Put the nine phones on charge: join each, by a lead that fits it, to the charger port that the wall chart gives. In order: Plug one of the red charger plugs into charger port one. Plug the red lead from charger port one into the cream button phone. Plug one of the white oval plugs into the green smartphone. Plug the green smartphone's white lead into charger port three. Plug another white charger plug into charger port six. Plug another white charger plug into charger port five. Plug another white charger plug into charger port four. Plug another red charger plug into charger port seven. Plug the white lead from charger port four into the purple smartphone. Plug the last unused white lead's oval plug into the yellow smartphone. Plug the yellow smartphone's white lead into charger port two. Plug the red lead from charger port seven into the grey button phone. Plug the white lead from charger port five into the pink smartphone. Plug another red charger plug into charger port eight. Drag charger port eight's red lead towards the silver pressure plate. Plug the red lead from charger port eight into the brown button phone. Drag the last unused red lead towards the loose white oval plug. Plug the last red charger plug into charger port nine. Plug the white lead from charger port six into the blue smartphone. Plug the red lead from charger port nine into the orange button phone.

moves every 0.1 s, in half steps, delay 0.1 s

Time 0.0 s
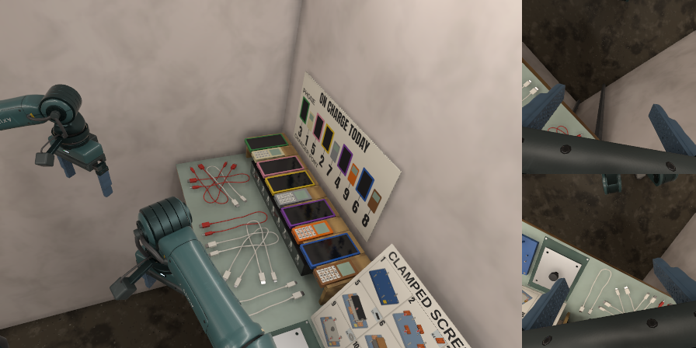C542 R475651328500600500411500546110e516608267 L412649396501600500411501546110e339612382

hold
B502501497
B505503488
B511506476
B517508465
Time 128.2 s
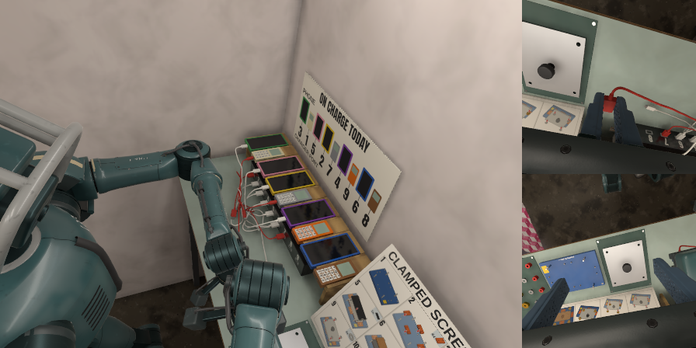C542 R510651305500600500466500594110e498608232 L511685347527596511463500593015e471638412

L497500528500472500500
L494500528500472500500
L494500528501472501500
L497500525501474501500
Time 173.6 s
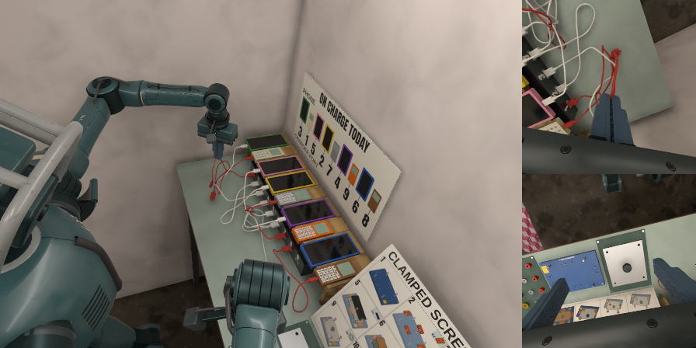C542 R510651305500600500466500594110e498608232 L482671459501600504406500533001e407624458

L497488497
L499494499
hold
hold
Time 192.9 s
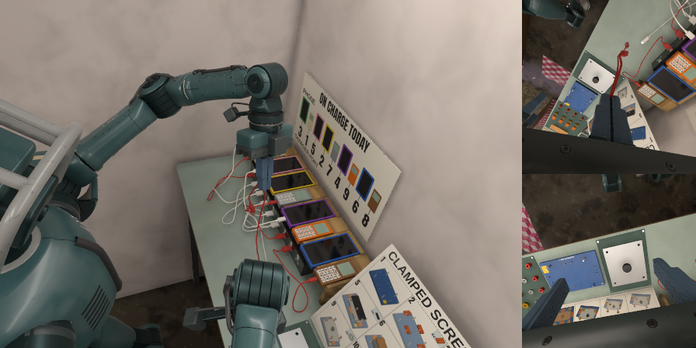C542 R510651305500600500466500594110e498609232 L513624376506596471575515564001e452604428

L495520480503504500500
L493532473503504500500
L493538470503506500500
L492538472503506500500
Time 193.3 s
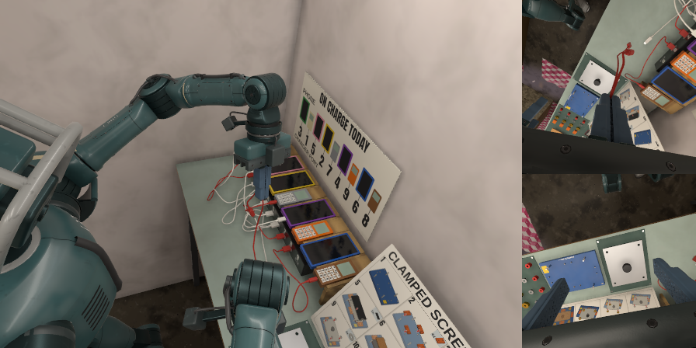C542 R510651305500600500466500594110e498609232 L512628372506596473577513563001e452605428

L492538472503506500500
L489540474503506500500
L489542477503506500500
L489542480503504500500e504508501
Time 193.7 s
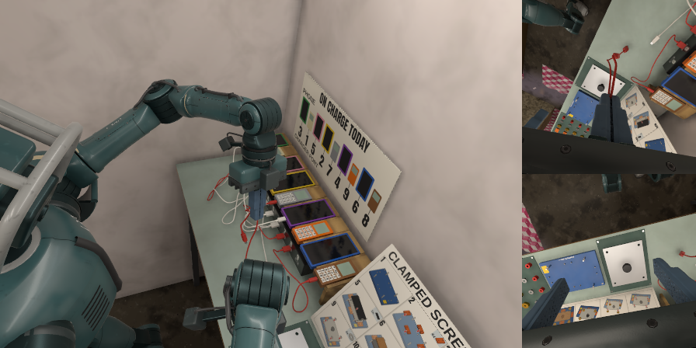C542 R510651305500600500466500594110e498609232 L510638366504597475580512559001e455609428

L490544481503506500500e503510503
L489544486503506500500e503512503
L487544490503506500500
L487546493503504500500
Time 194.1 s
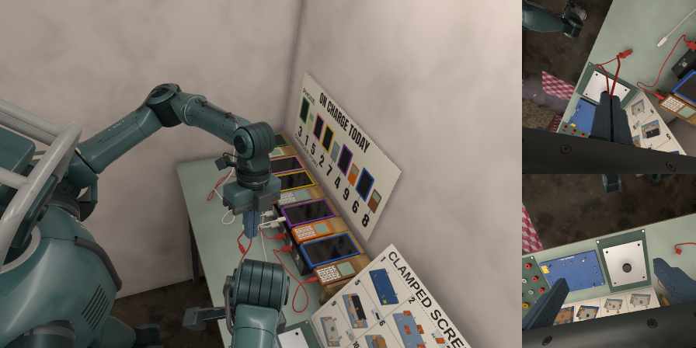C542 R510651305500600500466500594110e498609232 L508648362503597477582510556001e455611429

L485548495503504500500
L486546500504506499500
L487544504503506500500
L486544508503506500500
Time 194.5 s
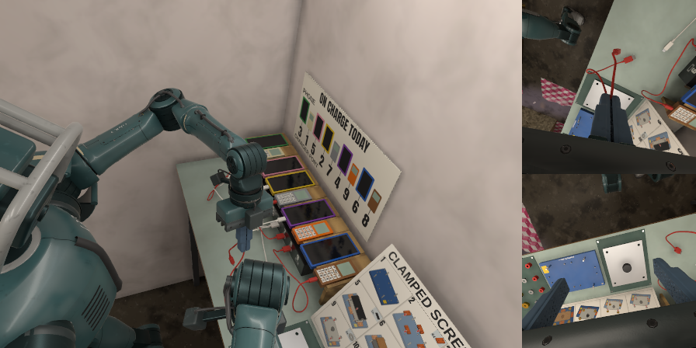C542 R510651305500600500466500594110e498609232 L504659361503598480585508553001e455616431

L484544512503506500500
L486542517503504500500e490512515
L487542521504504499500
L487540524504506499500
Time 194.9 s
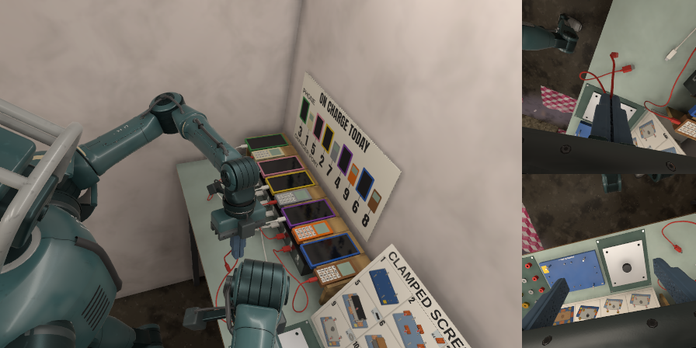C542 R510651305500600500466500594110e498608232 L501669365502598482587507550001e453620435

L484538527503506500500
L484536529503506500500
L487534532503504500500
L488532534504504499500
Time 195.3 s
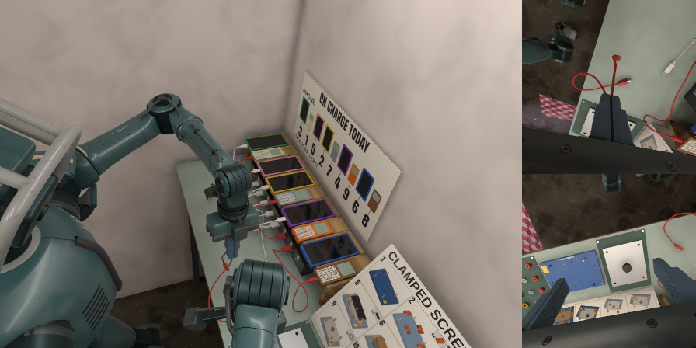C542 R510651305500600500466500594110e498608232 L499676370502599484589505546001e450623438

L487530535504506499500
L485528537503506500500
L487528541503506500500
L487526541504506499500e473504518
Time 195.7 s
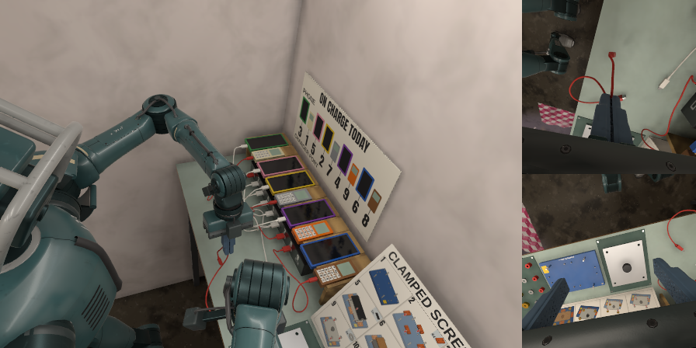C542 R510651305500600500466500594110e498608232 L496683378502599487590504543001e445627443

L488524542504504499500
L488522539503504500500
L488522542503506500500
L488520545504506499500
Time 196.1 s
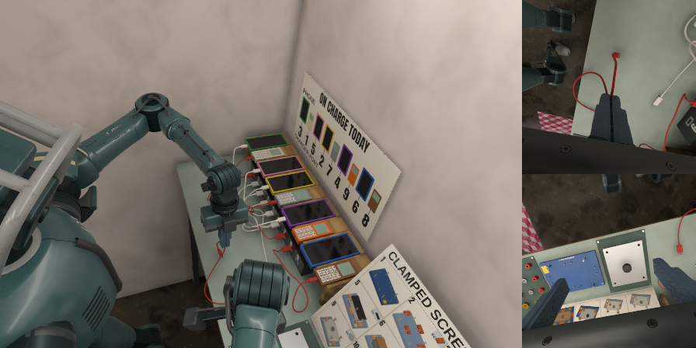C542 R510651305500600500466500594110e498609232 L493688387503599489592502539001e439628447

L488518542504504499500
L488518539503504500500
L492512530503504500500
L497506517
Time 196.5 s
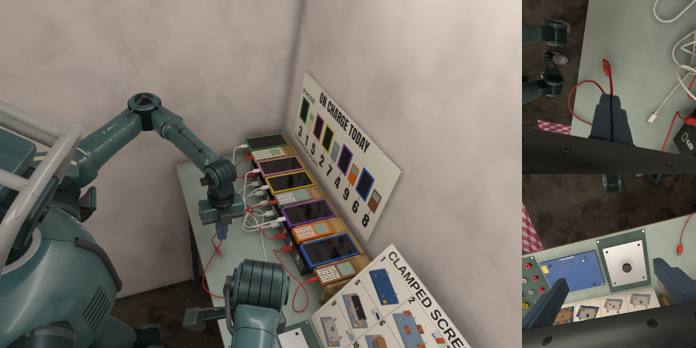C542 R510651305500600500466500594110e498609232 L491693397503600491593500536001e432631451

L498504507
hold
hold
hold
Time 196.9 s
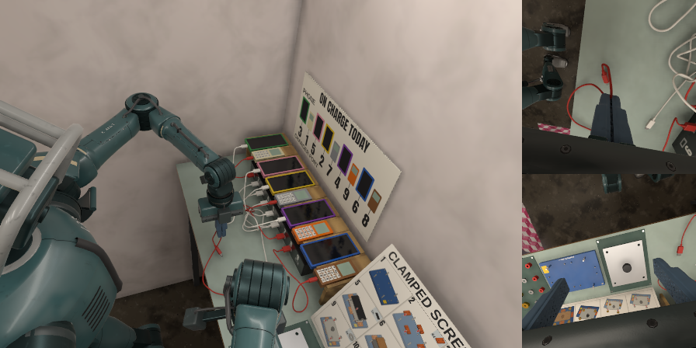C542 R510651305500600500466500594110e498609232 L490694399503600492594500535001e431632452

L501502501
L504506504
L510514510503500500500
L514522514504500501500
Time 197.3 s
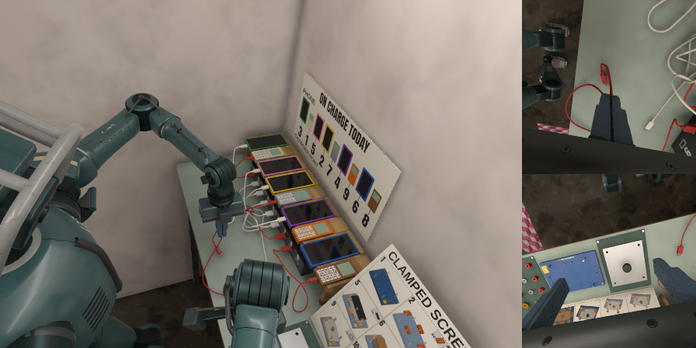C542 R510651305500600500466500594110e498609232 L491695400503600493594500535001e431632452

L515528516504500501500
L515530516504500501500
L514532514504500501500e510502496
L513532513504500501500e510502496
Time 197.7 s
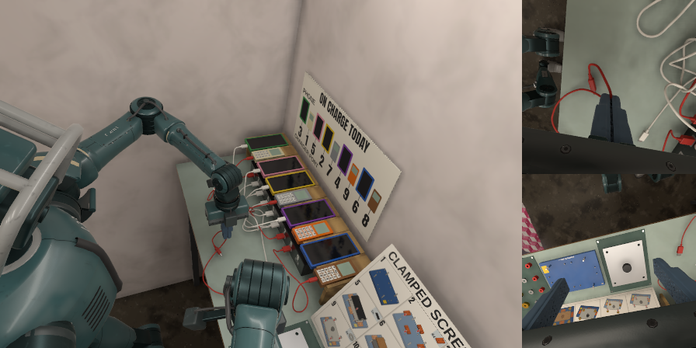C542 R510651305500600500466500594110e498609232 L494702404501600496594500535001e434634451

L511532512504500501500
L510534510504500501500
L508534506504500501500
L507530504
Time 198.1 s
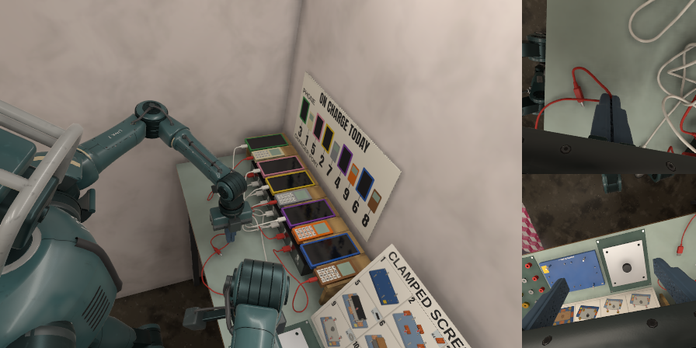C542 R510651305500600500466500594110e498609232 L497709406500600499594500535001e437637449

L506522503503500500500
L503512503503500500513
hold
hold
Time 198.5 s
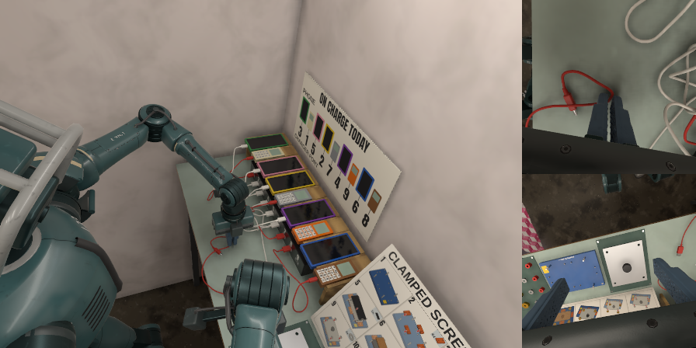C542 R510651305500600500466500594110e498609232 L498713406500600500594500535010e438638449

hold
L500500500
hold
hold
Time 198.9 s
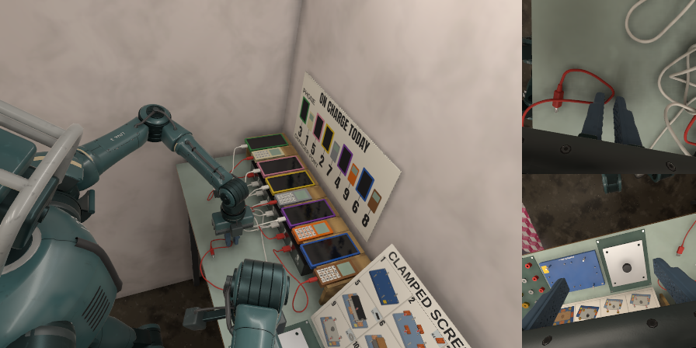C542 R510651305500600500466500594110e498609232 L498713406500600500594500535014e438638449

hold
hold
hold
L500490500497494500500
